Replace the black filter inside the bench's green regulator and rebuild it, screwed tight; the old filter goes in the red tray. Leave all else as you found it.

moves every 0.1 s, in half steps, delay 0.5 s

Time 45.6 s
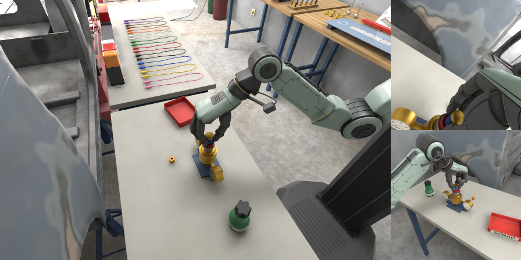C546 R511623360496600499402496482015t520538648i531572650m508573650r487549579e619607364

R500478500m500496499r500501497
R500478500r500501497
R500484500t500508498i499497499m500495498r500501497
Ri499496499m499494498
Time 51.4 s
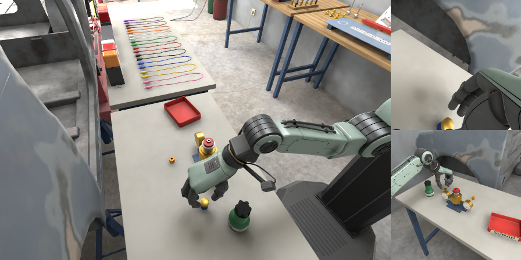C546 R508643320500600500402500482034t519529649i531583651m508581649r487548580e618606348

Rm501499493
Rm500500496
Rt500499500m500501497
hold
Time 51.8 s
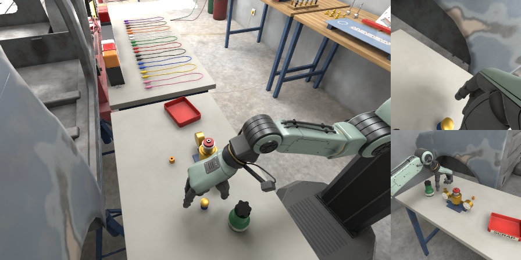C546 R508643320500600500402500482075t520493649i522622650m507553598r487548580e618606348

hold
hold
R500480502t500507501i500492501
R499460506t500510501i500488501
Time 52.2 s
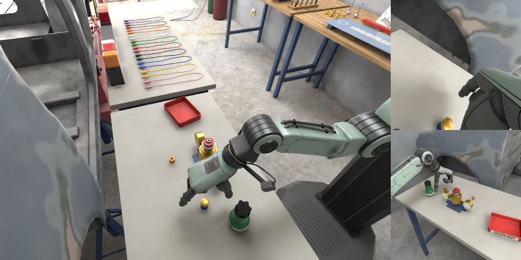C546 R508643320500600500402500482082t520487647i520625648m508552590r487548580e618606348

R500456520t500512501i500487501
R503462536t500511500i500489500
R505460559t499511500i499490500
R505456577t500510499i500489496
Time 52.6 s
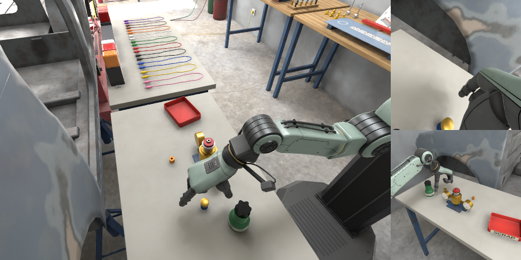C546 R508642320500600500402500482080t520488648i520623649m508552590r487548580e618606348

R506454585t500510496i500489491
R506452587t501511489i502490486
R504452585t502511483i502491485
R505456581t502508484i502491490
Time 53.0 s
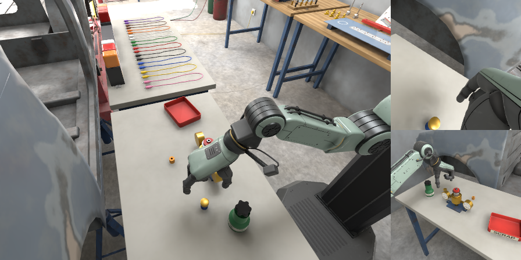C546 R508633328500600500402500482057t520504649i520606649m508552590r487548580e617605351

R504470569t501508490i501491495
R503484558t500508496i501490499
R504498547t500510499i501495500
R503508536i500495500
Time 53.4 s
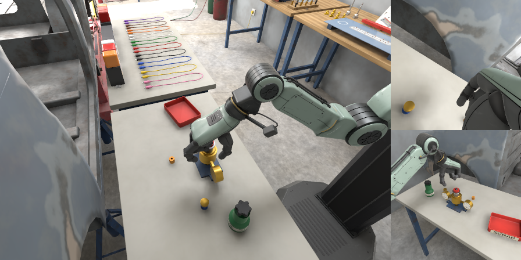C546 R510622347500600500402500482034t521519638i521591635m508552590r487548580e615605358

R500510518t500506500i500497500
R499504506t501500500
Rt500501500
Rt500502500
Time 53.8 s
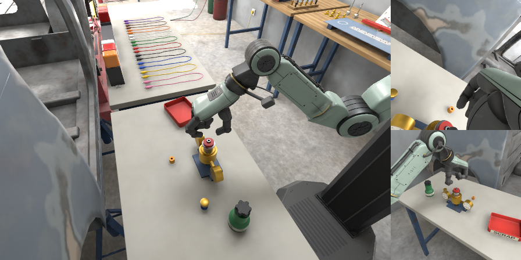C546 R510618360500600500402500482018t522529629i523580630m508552590r487548580e614603364

Rt500500499i500498499
Rt500502499i501496499m500500497r500500497
R500502498t500499500i500499500m501500500r499500500
R501512494t500502500i500499500m500500499r500500499
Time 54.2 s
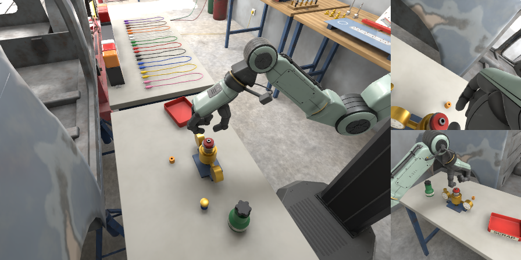C546 R510619363500600500402500482013t522533629i523578631m508552590r487548580e614604365

R499526488t500501501i500502501m500500502r500500502
R499532488
R499532492
R500526496
R500520498
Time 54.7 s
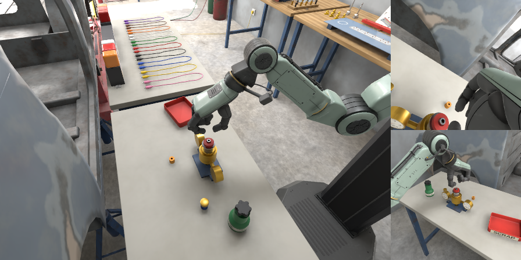C546 R510620362500600500402500482010t522535628i524576630m508552589r486548579e614604365

hold
hold
hold
R500500500t500503500i500496500
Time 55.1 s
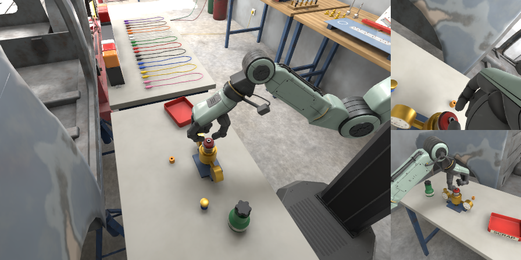C546 R510627361500600500402500482010t522536629i524577631m508552590r487548580e617606364

Rt500505500i500495500
Ri500495500
Ri501495500
Ri501495500
Rt500496500i501495500
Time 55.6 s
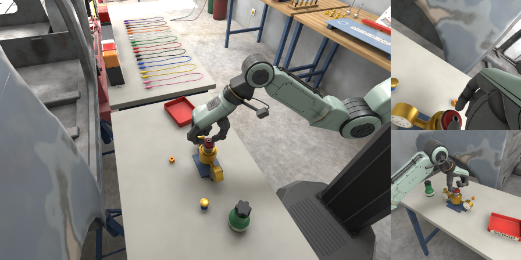C546 R510628360500600500402500482010t522536629i524577631m508552590r487548580e617606364

Ri500495500
Ri500495500
Rt500503499i500499499m500500499r500500499
Rt500506498i500498498m500500497r500500498
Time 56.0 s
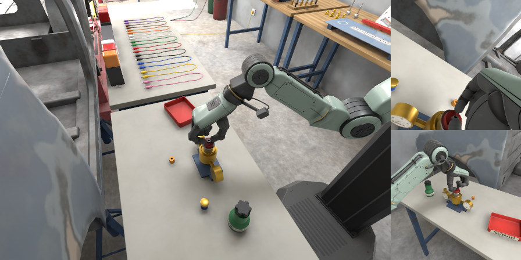C546 R510628360500600500402500482002t522540629i524570631m508552590r487548580e617606364

Rt501507498i501497498m500499496r500500496
Rt501506498i501496498m500500496
Rt501507498i501495497m500500496r500500496
R500498500i501494497m500500496r500500497
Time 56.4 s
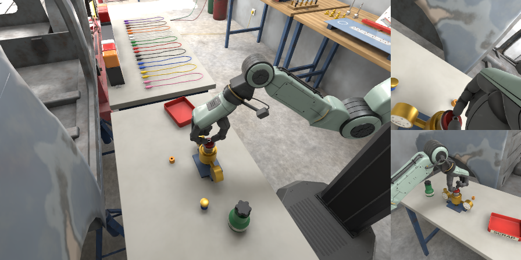C546 R510628360500600500402500482003t522537629i525565631m508552590r487548580e617606364

R500496500t500508497i501493496m500500496r500500497
R500492500t500509496i501492496m500500496r500501497
R500484500
R500478500t501509496m500500496r500501497
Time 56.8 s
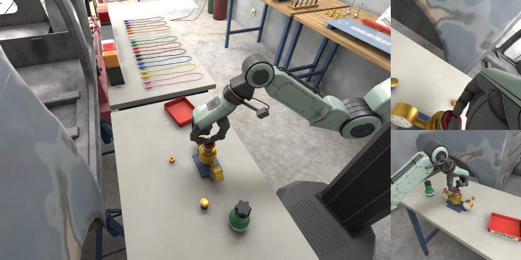C546 R510628360500600500402500482000t522540629i525566631m508552585r487548576e617606364

R500476498
R500476498m500501497r500501497
R500482500
hold
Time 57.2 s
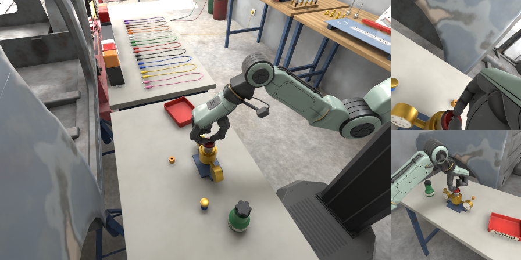C546 R510627360500600500402500482000t522540629i525566631m508552580r487549572e617606364

Rm500501499r500502499
hold
hold
R502488504500502500500
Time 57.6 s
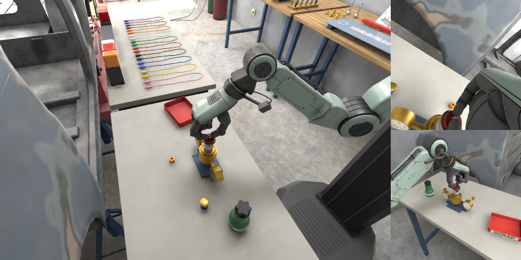C546 R510622360500600500402500482000t522540629i525566631m508553576r486550569e615604364

R503482510500504500500
R507492529500506500500
R513508551500506500500
R517520576500508500500
R522528590500510500500
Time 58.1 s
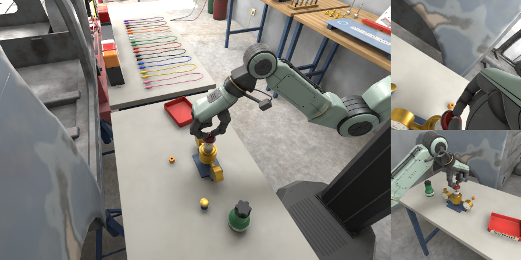C546 R510621360500600500402500482001t522540629i525566631m508554575r486552567e615604364

R524536595500510500500
R522544588500510500500
R518560572500512500500
R513578553502512500500
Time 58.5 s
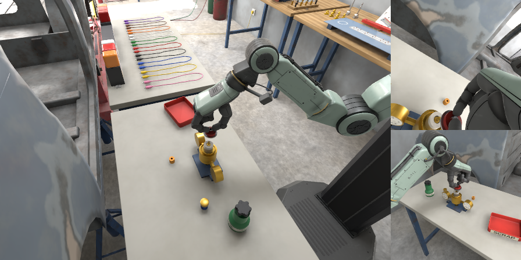C546 R512621369500600500401500486001t522540629i525566631m508554575r486552567e617605368

R509588537502510500500
R506590525502510500500
R503572516502508500500
R503552508
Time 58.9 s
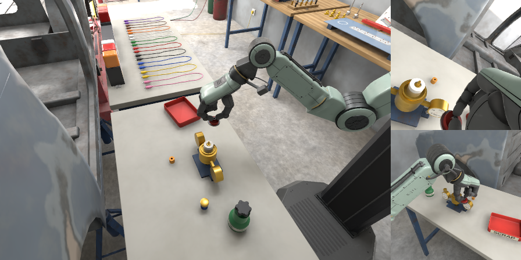C546 R517630389500600500400500494001t522540629i525566631m508554575r486552567e623608374

R502534502500502502500
R502526500
hold
R500504498502500500500
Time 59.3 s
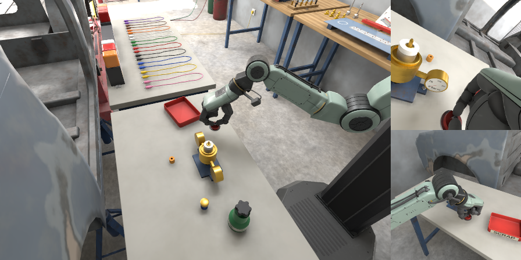C546 R519649396501600500400501502001t522540629i525566631m508554575r486552567e628611373

hold
hold
R500500500t501507497i501494497
Rt500502499i500498499
